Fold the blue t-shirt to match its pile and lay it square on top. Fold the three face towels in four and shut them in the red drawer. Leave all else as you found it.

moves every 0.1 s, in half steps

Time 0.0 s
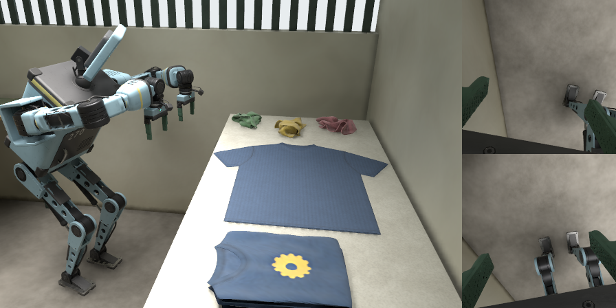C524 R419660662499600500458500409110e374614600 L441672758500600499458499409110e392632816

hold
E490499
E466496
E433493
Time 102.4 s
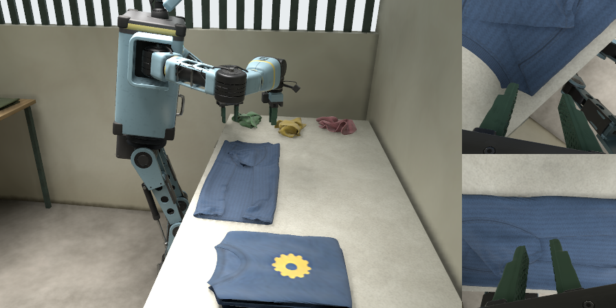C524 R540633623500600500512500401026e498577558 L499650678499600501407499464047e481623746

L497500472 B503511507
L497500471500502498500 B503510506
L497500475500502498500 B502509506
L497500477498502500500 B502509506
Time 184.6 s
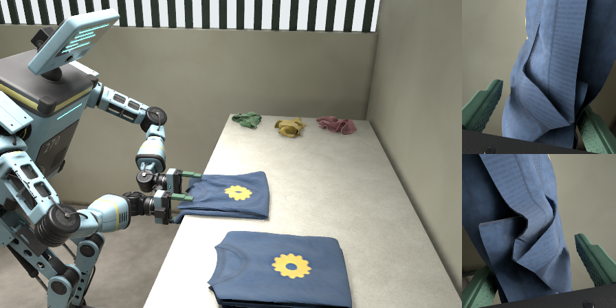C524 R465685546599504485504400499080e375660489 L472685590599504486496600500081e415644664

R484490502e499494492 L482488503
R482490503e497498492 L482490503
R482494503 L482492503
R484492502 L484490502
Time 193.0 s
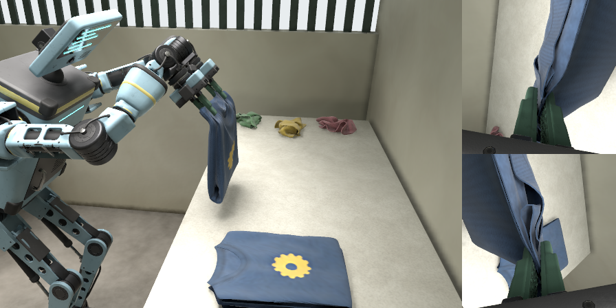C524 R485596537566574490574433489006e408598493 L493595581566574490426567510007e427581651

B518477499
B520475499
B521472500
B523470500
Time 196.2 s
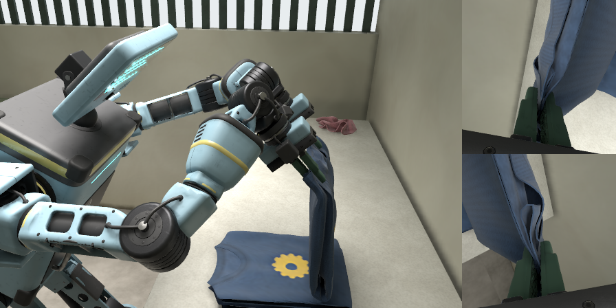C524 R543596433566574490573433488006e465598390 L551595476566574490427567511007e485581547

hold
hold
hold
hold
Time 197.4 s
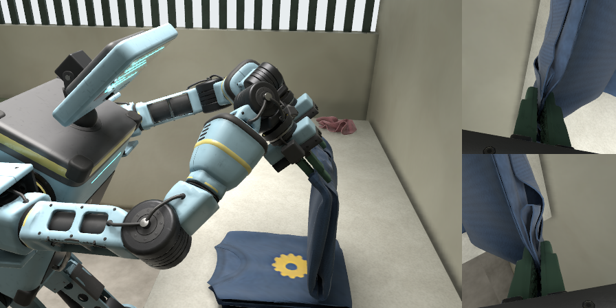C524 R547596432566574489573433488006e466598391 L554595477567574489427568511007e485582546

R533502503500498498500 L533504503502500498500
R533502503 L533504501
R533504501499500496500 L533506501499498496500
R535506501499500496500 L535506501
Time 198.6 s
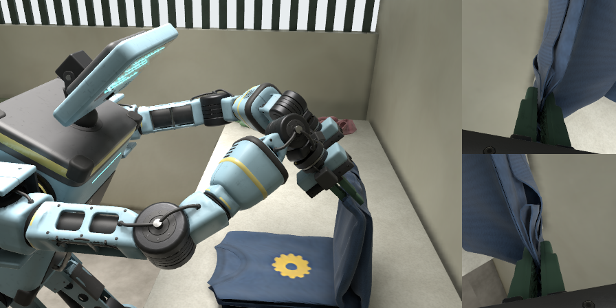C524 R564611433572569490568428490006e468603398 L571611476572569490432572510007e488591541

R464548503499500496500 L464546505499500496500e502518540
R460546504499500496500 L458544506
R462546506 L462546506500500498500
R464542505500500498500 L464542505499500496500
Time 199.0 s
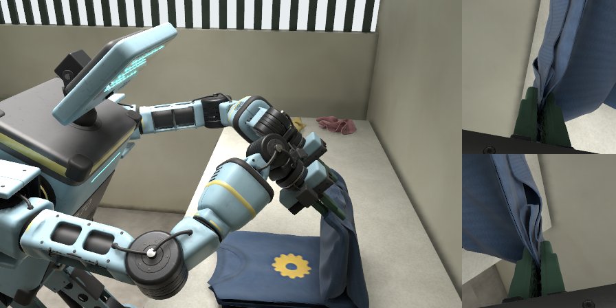C524 R555620434574567489566426491006e465613390 L563620478574567490434574509007e488596549

R464538505499500496500 L464540505499500496500
R466536505499500496500 L466536505499502496500
R468534505499500496500 L468534503499502496500
R470532505 L470530505
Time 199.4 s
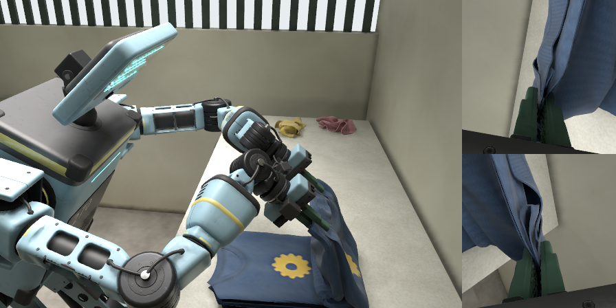C524 R548628435576564489563423491006e462620385 L556628479576564489436577510007e487600555

R472528502500500498500 L472528504500500498500
R474524502500500498500 L474524504e498508514
R476524504500500498500e492512485 L476522504500500498500e498506512
R479520505500500498500 L478518503499500496500e498508510
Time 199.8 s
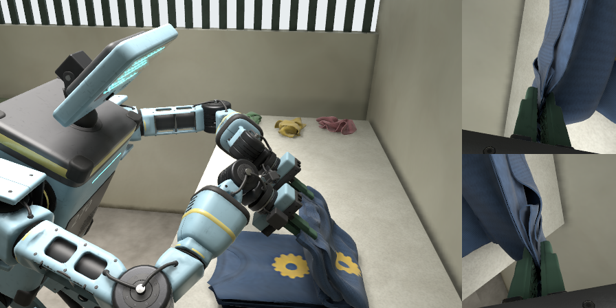C524 R543633435577563489562422491006e460625382 L550633480577563489438578509007e487603558

R480514503500500498500 L480516503
R482518503500500498500 L480518503
R484516502 L482514503500500498500
R490508502 L490508502
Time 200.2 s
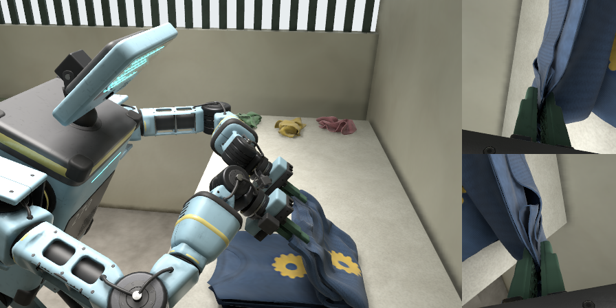C524 R539637436578562489561421491006e458627380 L546636480578561489439579509007e486605560

hold
L500500500
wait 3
R498500500
hold
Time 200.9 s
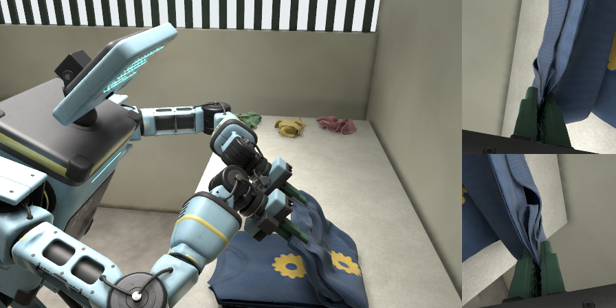C524 R539637436578562489561421491006e458627380 L546636480578561489439579509007e486605561

hold
hold
R494506501500500498500 L494506501
R486514502 L486514502500500498500
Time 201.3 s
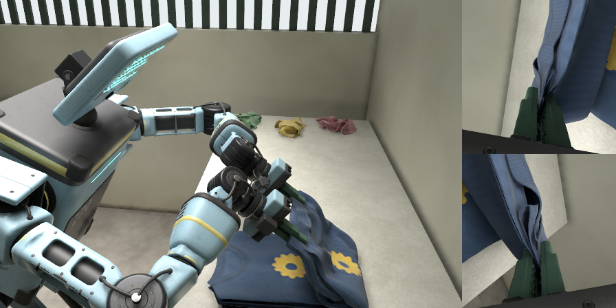C524 R538637436578561489561421491006e457628379 L546637480578561489439579509007e486605561

R480518503499500496500 L480520503499500496500
R480520503 L480520503
R478524503497500496500 L478522503499500496500
R474526504497500496500 L474526504499500496500
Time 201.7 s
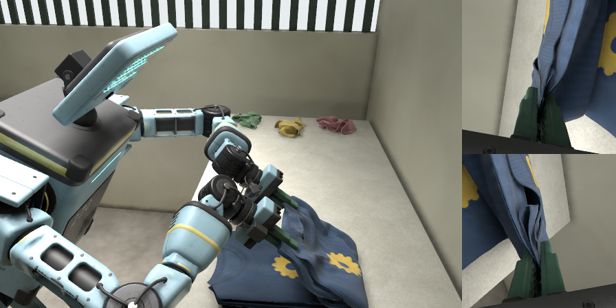C524 R533642437580559488558419492006e455631378 L541642481580559489442581508007e486608562

R468528505499500496500 L468530505499500496500
R466532505499500496500 L464530505499500494500
R462536506499500494500 L462534506499500494500e497518507
R460536506499500494500 L460536506499500494500e497518507
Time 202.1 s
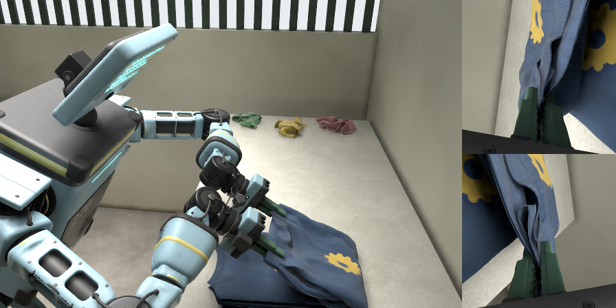C524 R525649438582556488555417492006e452637376 L533649482582556489445583508007e485613564

R458536506499500494500 L458536506499500494500e495524509
R457536507499500494500 L456536505499500494500e495526505
R455538507499500494500 L454534505499500494500e495528505
R457534507499500492500 L454534505499500492500e496528499
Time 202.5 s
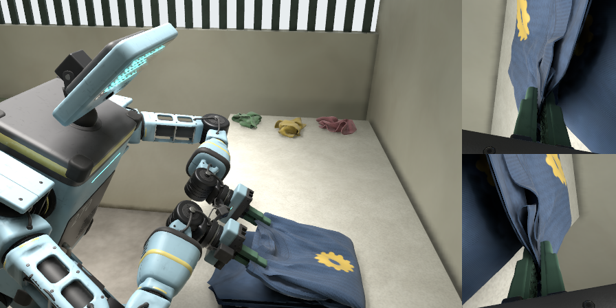C524 R516657439585552488551415493006e447643374 L523657483585552488449585508007e484618565

R460532506499500492500 L458532506499500492500
R462530506499500494500 L462528506499500494500
R464526505499502496500 L464524505499500496500
R468522505499500496500 L466522503499500496500
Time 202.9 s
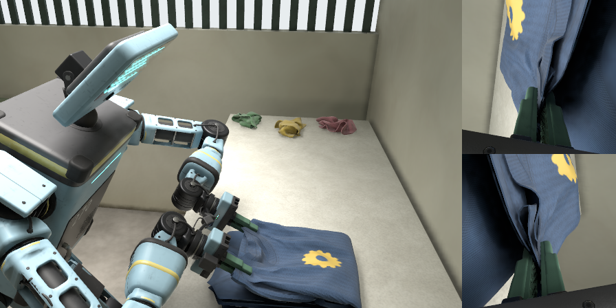C524 R508663440586549487548413493006e443648373 L516662485587549488452587507007e483624565

R472520504499500496500 L472520504499500496500
R476516502499500496500 L476518504499500496500
R478514503499500496500e493506497 L478514503499500496500
R480512503 L480512503
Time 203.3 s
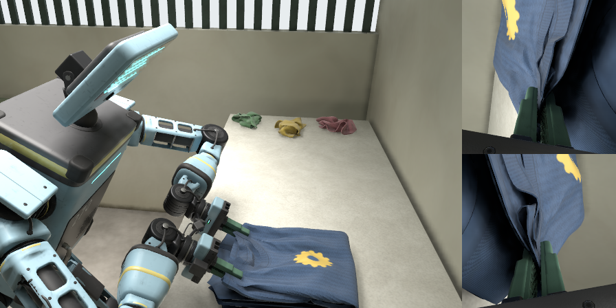C524 R502667441588546488545411494006e441651373 L510667485588546488455589507007e482628565

R488506502500500498500 L488506502500500498500
hold
hold
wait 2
R494506501 L492506501
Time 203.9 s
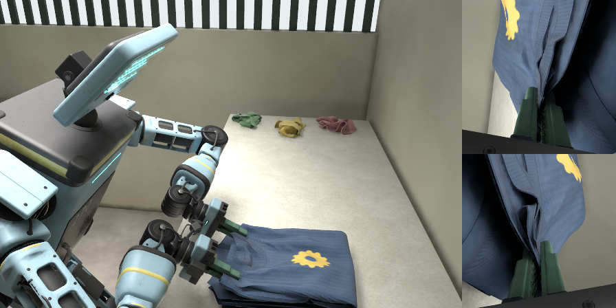C524 R501667442588546488545411494006e440651373 L509667485588546488455589507007e482629565

R486512502500500498500 L486510504498500498500e498504498
R482514503 L483512505
R483512505500500498500 L480512503500500498500
R483512505 L480514503
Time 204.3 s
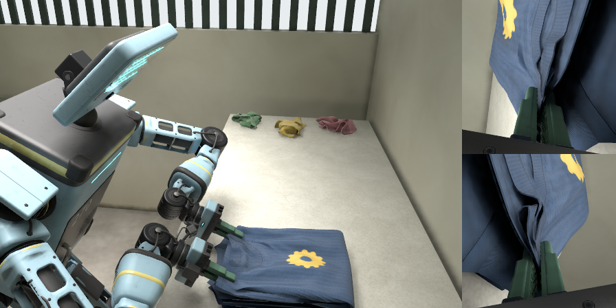C524 R498670442589544488544410494006e439653373 L505670486589544487456590506007e481631564

R484512504500500498500 L483510505500500498500
L488508504
R494506501
L498504500
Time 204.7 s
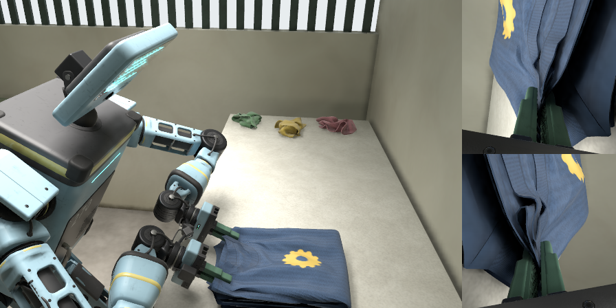C524 R496671443589543487543410494006e438654373 L503671487589543487458590506007e480632564

hold
R498502500500500502524 L498502500502500502524
R500498500 L500500500
R502494500 L502498500
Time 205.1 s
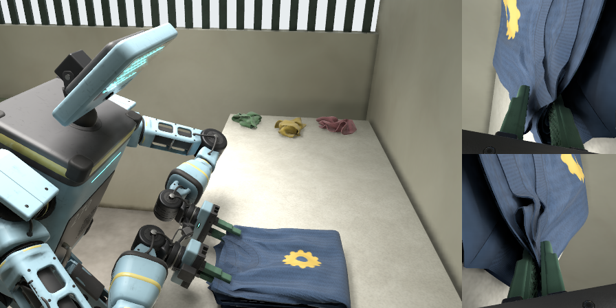C524 R496671443589544488543410494006e438654373 L504669487590542487459591506028e481632564

R506490499 L502500500
R506490499 L500502502
L500502502
R500502500
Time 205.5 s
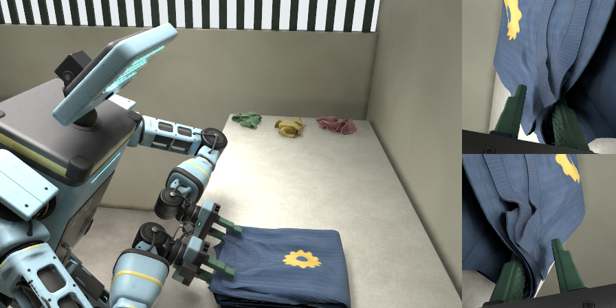C524 R497669443589543488543410494030e438654373 L504668487589543487458590506030e481631564

hold
L500504500500500502500
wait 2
B495500500
B483500500
B468500500
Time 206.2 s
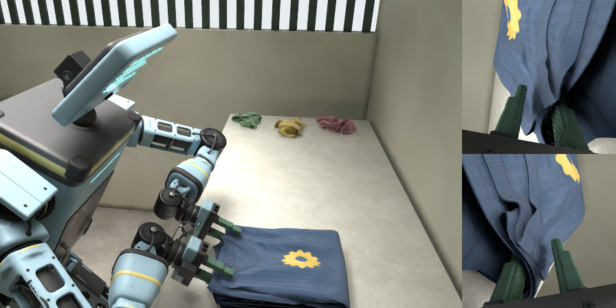C524 R496669443589543488543410493029e436653374 L504669487589543487457590506029e478631565

B457500501
B454500501
B462500500
B478500500
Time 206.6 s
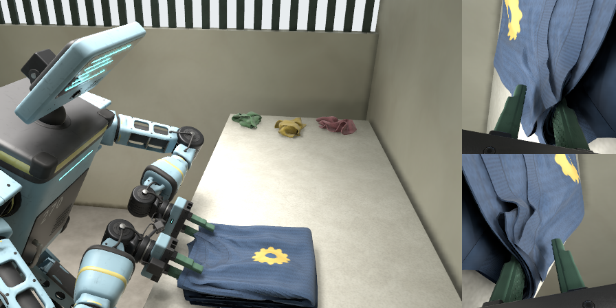C524 R475668446589543488543410494030e418654376 L483668490589543487458590506030e460631567

hold
hold
hold
hold
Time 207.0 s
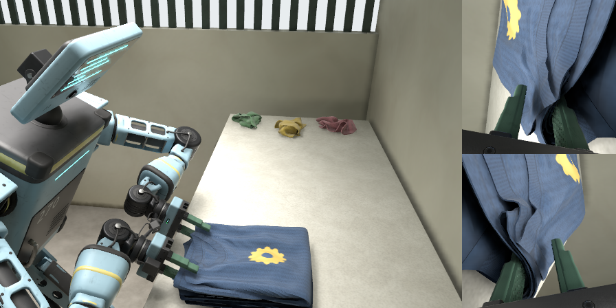C524 R475669446589544488543410494030e416654377 L482669490589543488457590506030e459631568

hold
hold
R497492490501500506500 L500492510501500506500
R491482481502500512500 L497482521502500512500
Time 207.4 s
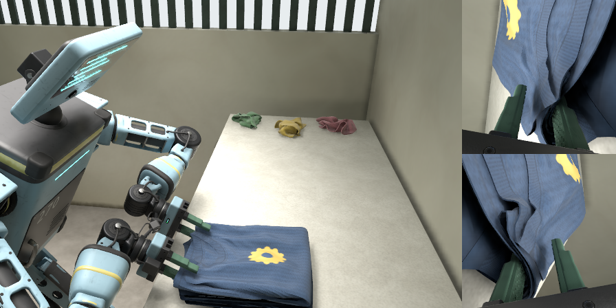C524 R475669446589544488544410494030e416653376 L482668490589544487457590506030e458631569

R490474475502500516500 L496476527502500516500
R488474473503500518500 L494474527503500518500
R487472468503500520500 L497472531503500522500
R487470466502500524500 L497470535504500524500
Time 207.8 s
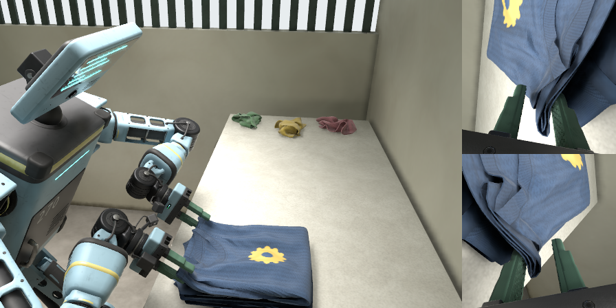C524 R472663441583555489554416492030e416649371 L480663496583555488446584508031e457625576

R486468462502502526500 L495470537504500528500
R486468462504502528500 L496470539504498530500
R486468460510510527500e500468476 L500470540500490528500e486458539
R488468457514518524500e502460475 L502470542494482527500e485464535
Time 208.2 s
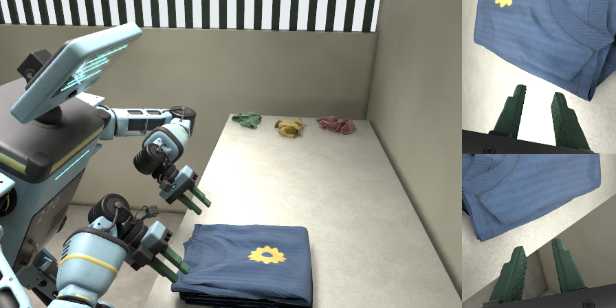C524 R469655431569572490571431487030e416642366 L479655505568572491428569507031e454616586

R489470455516522524500e503448469 L502470542492478527500e483470533
R490470457518522524500e499440464 L502472542492478527500
R490472459518522524500e495442466 L502474538492478527500
R488474461516522524500e492448471 L501474536492478526500
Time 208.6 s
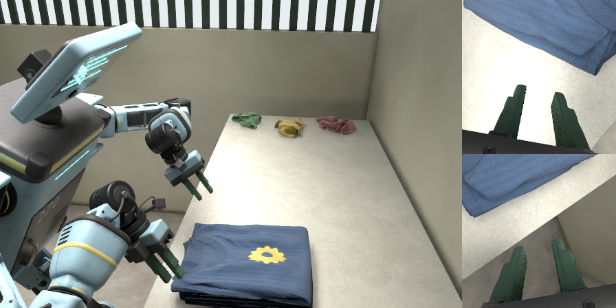C524 R467650423555583489577445469030e415630359 L479650513555583495417555492031e451610593

R489478465515522522500e490454475 L501478532491478524500
R491480469515520520500e489458477 L502482530491480524500
R494486475513518518500e489462481 L502486524493482521500
R495488479511514517500e487464482 L501488520495484519500
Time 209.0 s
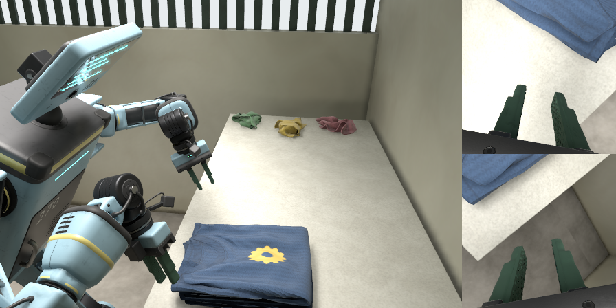C524 R464645415538592492579463450030e413621354 L480645520538592497410536474031e448608597

R495492481510512515500e488470486 L500492516496486517500
R496494484510512513500e490480489 L500494514496488515500
R496494486508510511500e490484489 L500494512496490511500
R499496490505508509500e493484491 L501496510496490511500
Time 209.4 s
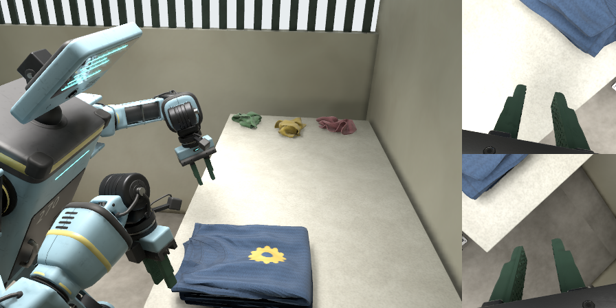C524 R463643411528596496577475441030e411616351 L479643524528596496410525465031e447607598

R499498494503506506500 L501500506
hold
hold
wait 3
R502502498
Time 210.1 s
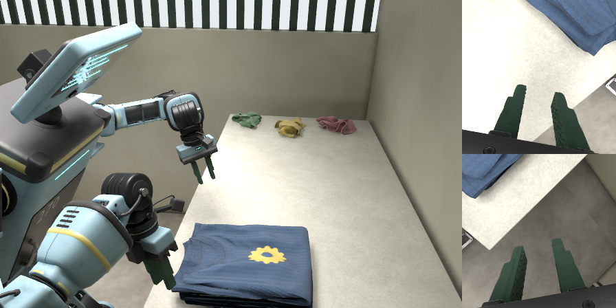C524 R463643411526597496576478439030e410614351 L480643524526597496410522462031e446607598

hold
hold
hold
L494500487498494498540
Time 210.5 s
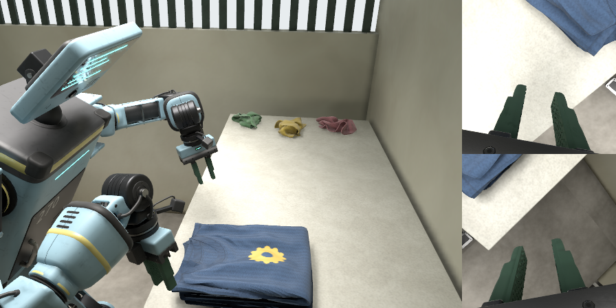C524 R464643410526597496576477439030e410615351 L480643524526597496410522462031e446607598

L488502472495490497540
R500500500 L482504462493486497540
L480504459493484495540
L479506455491482495500
